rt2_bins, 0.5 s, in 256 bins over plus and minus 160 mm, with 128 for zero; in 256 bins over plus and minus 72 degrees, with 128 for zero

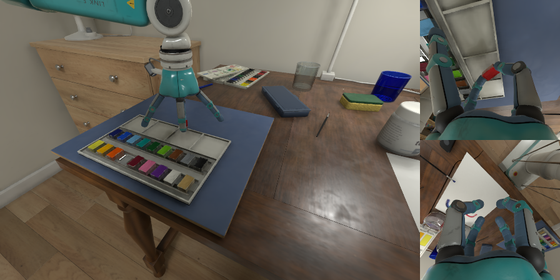R 336 -271 209, 0 1 -100, 0 100 1, 34, tips 0 -24 123, 24 0 123, 0 24 123, -24 0 123. L 441 273 47, 1 0 -100, 81 59 0, 24, tips 0 19 123, 87 0 116, 0 -19 123, -88 0 115. Base. Head 29 37. Camera 153 42 267, 70 39 -60, 48 -87 0

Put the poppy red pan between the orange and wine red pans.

0 128 128 128 128 128 128 187 128 128 128 128 128 128 128 128 128 128 128 128 40 161 124 128 128 80 236 128 128 128 122 128 131 128 128 128 133 128 130 128 128 128 128 128
